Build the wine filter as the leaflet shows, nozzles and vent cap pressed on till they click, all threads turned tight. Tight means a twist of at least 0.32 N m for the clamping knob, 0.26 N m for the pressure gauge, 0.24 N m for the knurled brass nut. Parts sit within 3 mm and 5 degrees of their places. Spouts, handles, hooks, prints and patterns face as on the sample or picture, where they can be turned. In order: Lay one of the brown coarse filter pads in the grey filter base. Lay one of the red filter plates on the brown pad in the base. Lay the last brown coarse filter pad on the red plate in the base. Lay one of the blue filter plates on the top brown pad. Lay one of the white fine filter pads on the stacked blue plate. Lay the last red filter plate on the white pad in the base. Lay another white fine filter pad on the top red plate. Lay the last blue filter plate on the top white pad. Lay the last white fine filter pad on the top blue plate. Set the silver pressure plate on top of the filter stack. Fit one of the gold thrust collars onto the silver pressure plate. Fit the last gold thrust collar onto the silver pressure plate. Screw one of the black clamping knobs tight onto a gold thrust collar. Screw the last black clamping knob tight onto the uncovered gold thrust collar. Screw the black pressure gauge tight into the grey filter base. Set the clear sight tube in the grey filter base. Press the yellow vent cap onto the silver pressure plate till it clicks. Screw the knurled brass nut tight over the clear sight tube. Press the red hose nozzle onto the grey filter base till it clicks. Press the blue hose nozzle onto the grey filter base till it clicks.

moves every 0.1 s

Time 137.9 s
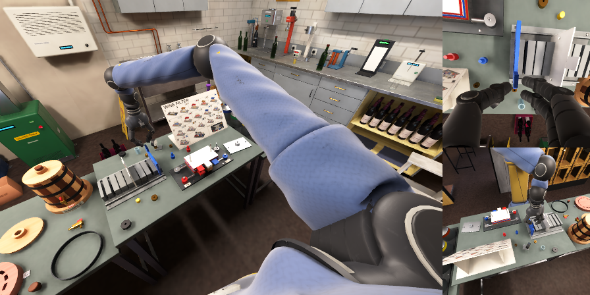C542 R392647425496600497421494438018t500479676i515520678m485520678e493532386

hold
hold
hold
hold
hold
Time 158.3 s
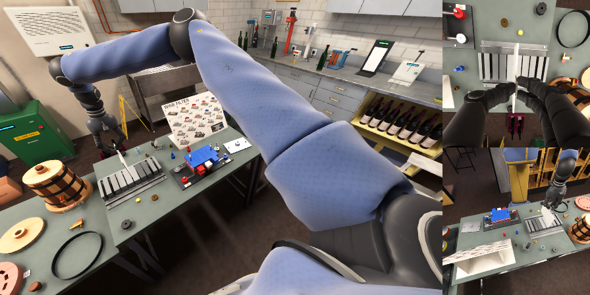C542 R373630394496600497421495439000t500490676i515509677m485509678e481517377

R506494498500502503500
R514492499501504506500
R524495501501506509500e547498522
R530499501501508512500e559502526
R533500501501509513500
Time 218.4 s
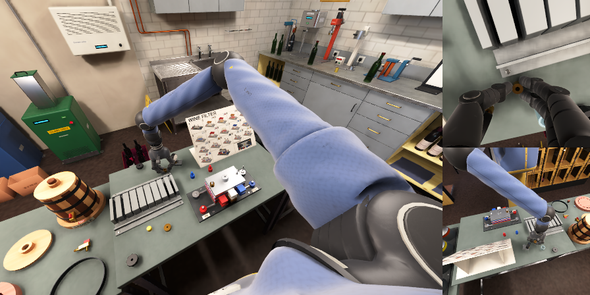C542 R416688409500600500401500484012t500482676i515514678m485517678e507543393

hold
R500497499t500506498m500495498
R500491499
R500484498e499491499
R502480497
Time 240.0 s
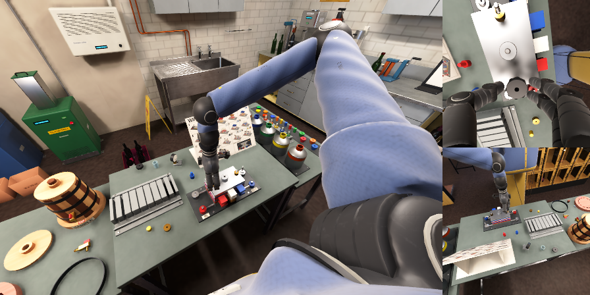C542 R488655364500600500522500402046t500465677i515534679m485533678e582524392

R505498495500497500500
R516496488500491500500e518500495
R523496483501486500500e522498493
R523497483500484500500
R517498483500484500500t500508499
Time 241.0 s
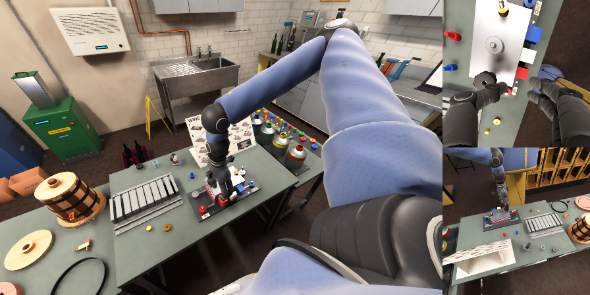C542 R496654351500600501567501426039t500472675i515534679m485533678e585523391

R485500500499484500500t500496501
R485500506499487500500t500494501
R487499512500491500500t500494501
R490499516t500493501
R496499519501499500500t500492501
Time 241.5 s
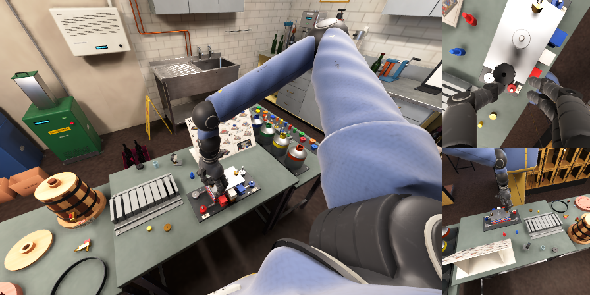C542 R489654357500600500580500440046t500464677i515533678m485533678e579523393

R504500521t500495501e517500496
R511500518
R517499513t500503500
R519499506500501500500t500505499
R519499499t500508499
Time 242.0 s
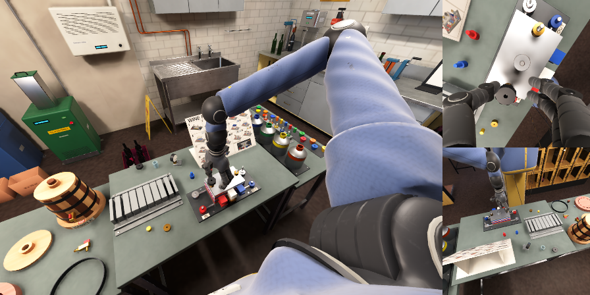C542 R496654364499600500579501439055t500456678i515533678m485533678e589524389

R518499492t500510499
R515499484t500512498
R509499478t500513498
R501499474t500511498e496499501
R493498475t500504499
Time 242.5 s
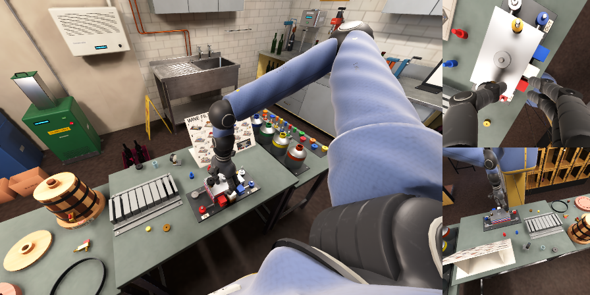C542 R501654356499600500579501438040t500471675i515533678m485533678e593524388

R487499480t500499500
R484500487
R483500493t500495501
R482499499t500495501
R482499505t500493502
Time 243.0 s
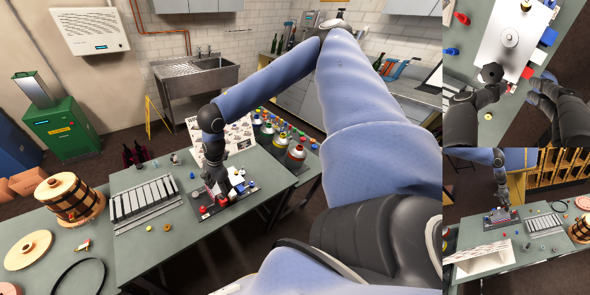C542 R492655352500600500580500439040t500470675i515533678m485533678e581523392

R486499511t500493502
R492499516t500493502e504500499
R498499516t500494501e507499497
R502500509
hold
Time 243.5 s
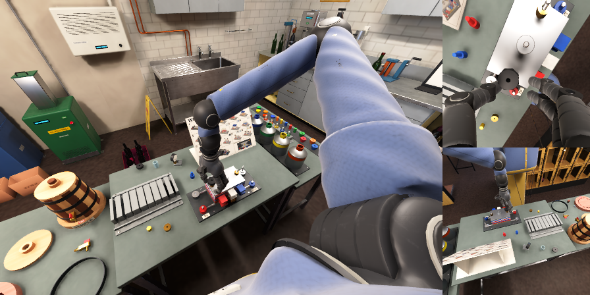C542 R489654358500600500580500440051t500460677i515533678m485533678e580522392

Rt500503499
Rt500504499
Rt500506499
R502499503t500506499
R506499510t500507499
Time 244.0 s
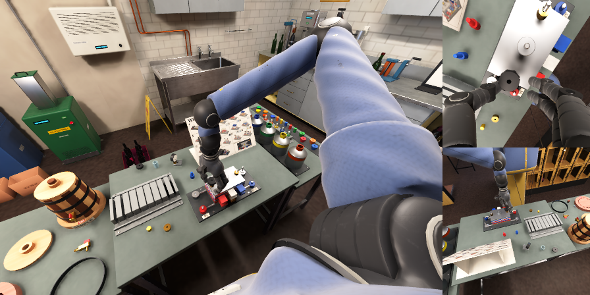C542 R490654360499600500580500440050t500460677i515533678m485533678e581522392

R511499513t500507499
R516499511t500508499
R519499505t500510498
R520499499t500512498
R518499492t500513498
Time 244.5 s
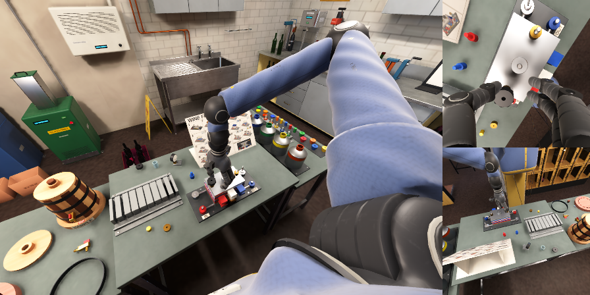C542 R498655364499600500579501439051t500460677i515533678m485533678e591524389

R515499485t500514497
R509499483t500514497e507501497
R502498488
Rt500502500
Rt500498501
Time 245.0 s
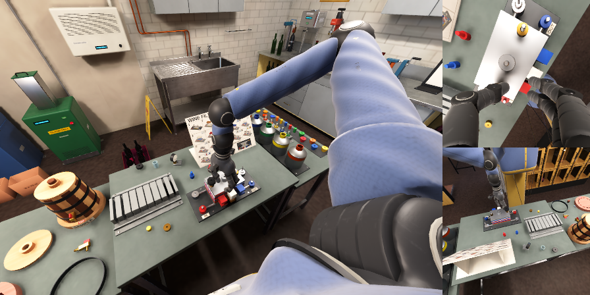C542 R501654361500600500579500439035t500476674i515533678m485533678e594524389

Rt500495502
Rt500492502
R501500500t500491502
R504499502t500489502
R501499507t500489502
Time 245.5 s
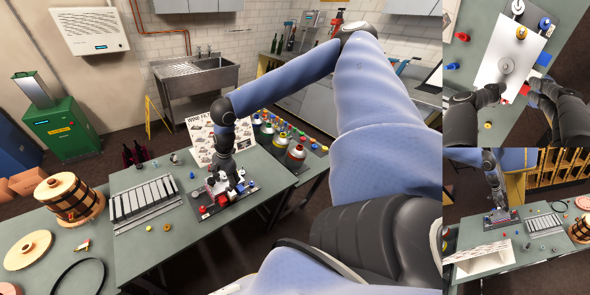C542 R502654362500600500579500439043t500468676i515533678m485533678e596524388

R491499514t500491502
R481499515
R475499509t500499500
R474500500t500503499e474497508
R476501491e472497507
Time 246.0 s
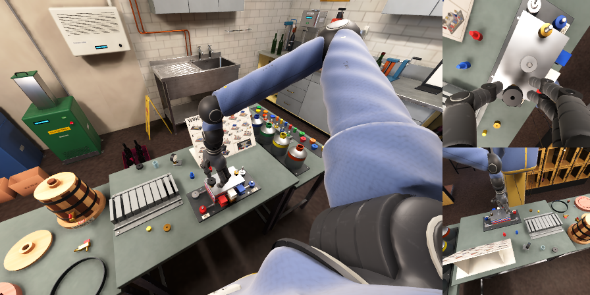C542 R491655366500600500579500439048t500463677i515533678m485533678e586524391

R482501488i500498499
R492500492t500509498i500492498m500494499
R498499498500490500500t500502499i500498499m500499500
R500499499500471500500t500510498i500493499m500493499
R499499498500458500500t500499501i500502501m500501501e502499500
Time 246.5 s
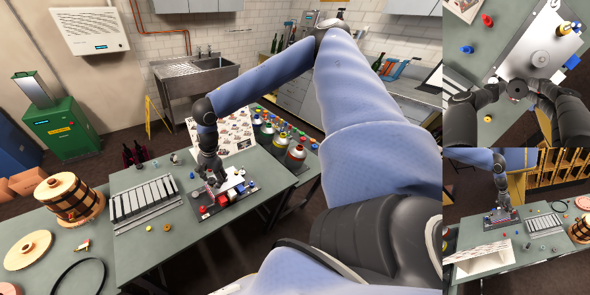C542 R488656364500600500594500465035t500471675i515528677m485529677e580523392

R499499498500455500500
R498498498500454500500e500496499
R499498498500454500500
R499498498500454500500i500501500e502497499
R500499498500454501500
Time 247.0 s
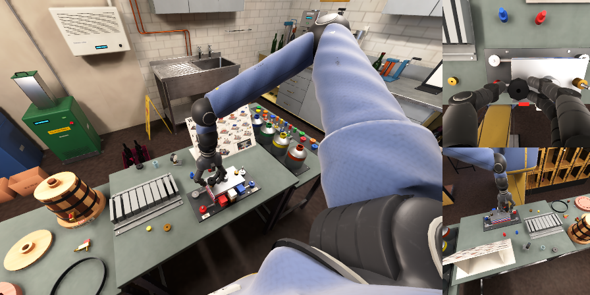C542 R487656364500600500586500551040t500468676i515531678m485531678e578520392

R500499498500454501500e502498498
R500499498500454500500
R499498497500453500500t500501500i500499500m500498500
R500499497500454500500t500506499i500495499m500495499e501497499
R500499498500463500500t500505500i500495500m500495500
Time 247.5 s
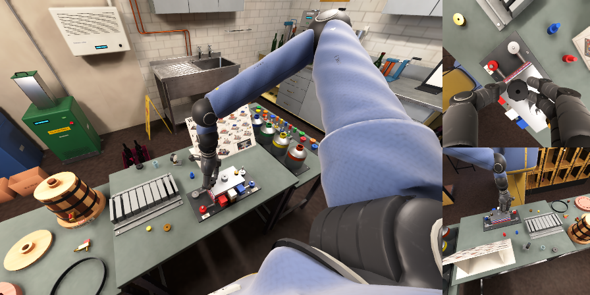C542 R488656363500600500516500599035t500471676i515528678m485529678e577518392

R500498499501481500500t500504500i500495500m500501500e507508501
R499498499501494500500t500503499i500498499m500496499
R500499498500499500500t500512495i500492497m500489496
Rt500514495i500491497m500487496
Rt500509497i500495499m500491498
Rt500513496i500492498m500487497
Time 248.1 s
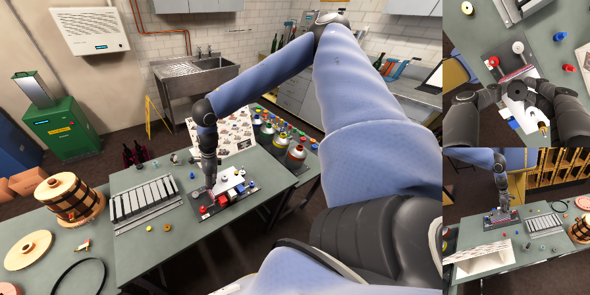C542 R488656363500600500505500600028t500475675i515523676m485528678e578520392

Rt500515495i500491497m500485496
hold
Rm500486496
Rt500514496i500492498
hold
R501498499
Rt500512496i500493498m500487497
R500499498500503500500t500514495i500492498
R500499499500518500500t500515494m500486496
R500498499500536500500t500515495
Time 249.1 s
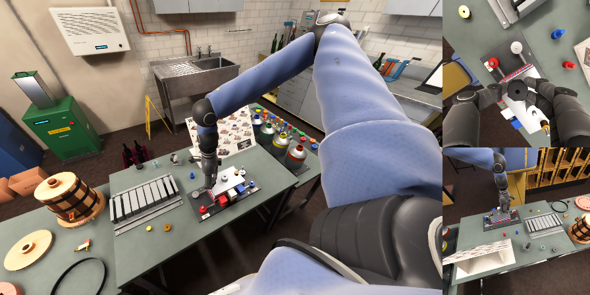C542 R488656364500600500517500599028t500475676i515523677m485528678e579521392

R500499499500545500500t500514495e505506500
R501499499500547500500t500513495m500486496
R501498499500548499500t500512496i500493498m500487497
R501499498500548499500e505505501
R500499498500547500500m500488497
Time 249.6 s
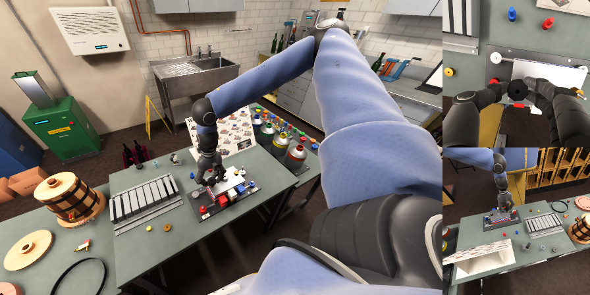C542 R488656364500600500587500549029t500474676i515523677m485528678e580523392

R501499497500547500500t500512496e506505500
R501499497500547500500
R500499497500547500500e505505500
R500499497500547500500t500511497i500494498m500489497
R500499496500547500500
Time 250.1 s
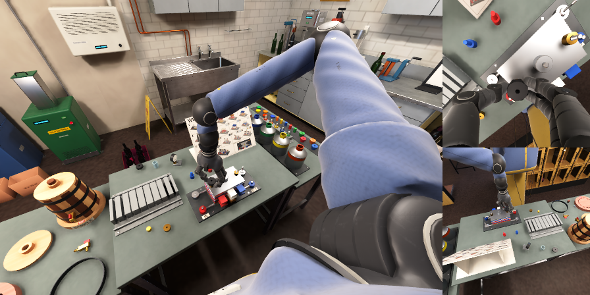C542 R488656365500600500592500462029t500474676i515523677m485528678e581525392

R500499496500547500500e506506500
R499499496500547500500t500511496i500495498e504504500
R499499496500547500500e504504500
R499499496500547500500t500510497i500496499m500491498e505505500
R498499496500547500500m500490497e507507501
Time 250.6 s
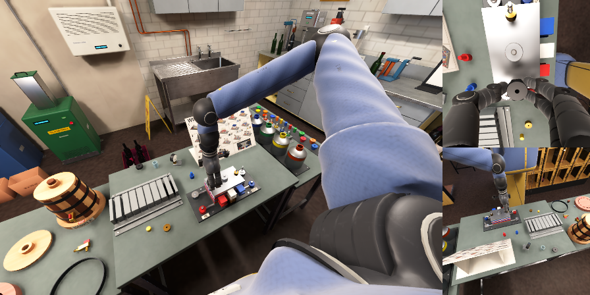C542 R489656364500600500528500404029t500473676i515523677m485527678e582527392

R498499496500547501500t500512496i500495499e507508500
R498499497500547501500t500511496e505505499
R497499497499547500500
R497499497499547500500
R497499498500548500500e504505500
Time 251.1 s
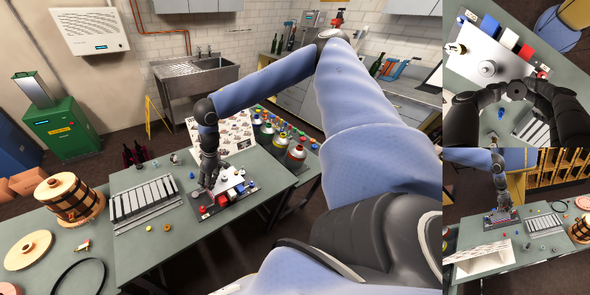C542 R489656364500600500442500419029t500473676i515522677m485526678e583530393

R497499498500548500500t500513496
R497499498500547500500e504504500
R497499498500547500500
R497499498501547500500t500513496e505505501
R498499499501547500500
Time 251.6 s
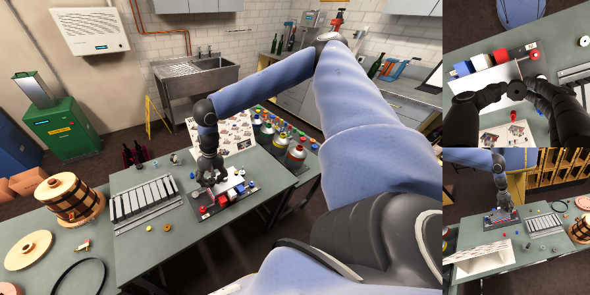C542 R489656363500600500400500496029t500473676i515522677m485527678e583531393

R498499499500547500500e504503499
R498499499500547501500
R498499499500544500500t500509497i500497499m500492498
R499499499500527500500t500503499i500499499m500497499
R499499500t500499500i500501500m500500499
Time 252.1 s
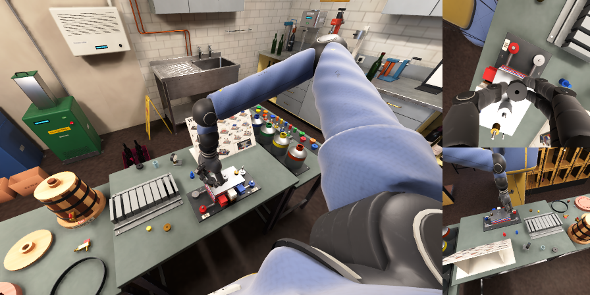C542 R488656363500600500425500566029t500473676i515522677m485528678e583533393

R500499499500500500500t500498500i500502500m500502500
Rt500497500i500503500m500503500
Rt500497500i500503500m500503500
hold
Ri500503500m500501500
Rt500499500i500504500
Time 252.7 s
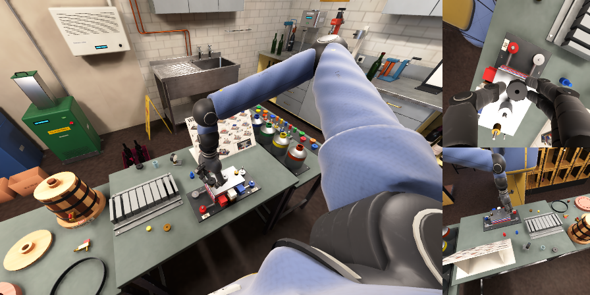C542 R488656363500600499425500566038t500469676i515527677m485531678e584533393

R499498498i500504501
R499498499
Rt500499500
R499498499501500500500
hold
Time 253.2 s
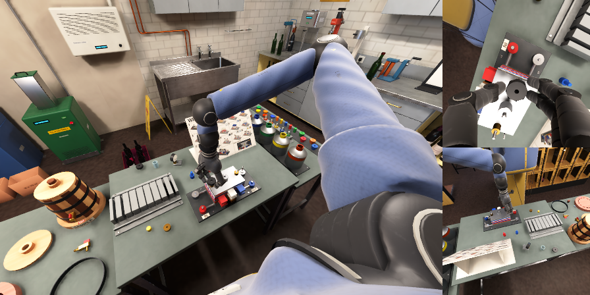C542 R488656363500600500425500566041t500468676i515530678m485531678e583532393

R500499498500499500500
R500499498500486500500
R500499499500468500500e503499499
R500499499500457500500
R500498499501454500500
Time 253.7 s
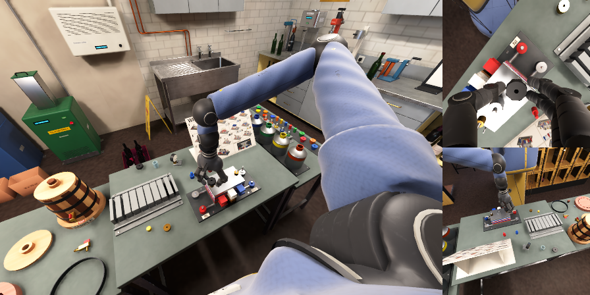C542 R488656363500600500404500529041t500467676i515530678m485531678e583532393

R500498499501453500500e503499499
R500499499500453499500
R500499499500454499500e501496499
R499499499500454500500
R499498500500453500500e504498499
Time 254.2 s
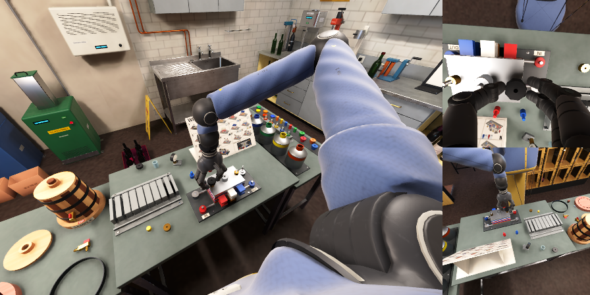C542 R488655364500600500418500443041t500467676i515530678m485531678e583530393

R500498500500453500500
R500499499500453500500e503498499
R499499499500454500500
R499498499501454500500
R499499499501454500500e501498499
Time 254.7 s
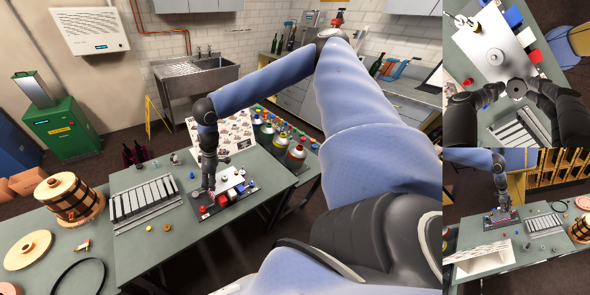C542 R488656364500600500494500400041t500467676i515530678m485531678e583529393

R499499499500453500500
R499498499500453500500e502498499
R499498499500454500500t500506499i500495499m500496499
R498499499500457500500t500504500i500495500m500496500e500498499
R499499498500473500500t500504500
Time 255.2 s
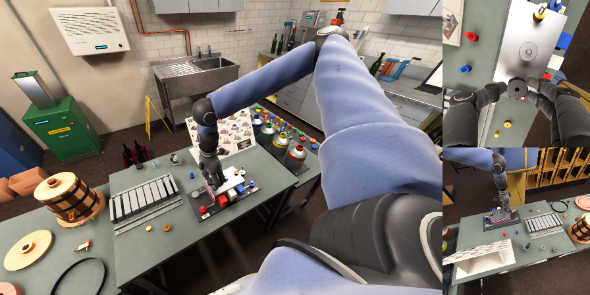C542 R488656364500600500574500432035t500471676i515527678m485529677e581527393

R500498498500490500500t500503501i500500501m500497501
R500499499500499500500t500504501i500501500m500496501
R500499499500503500500t500499500m500496500
R500499498500511500500t500506498i500494499m500496499
R500499498501520500500t500518493i500485495m500487495
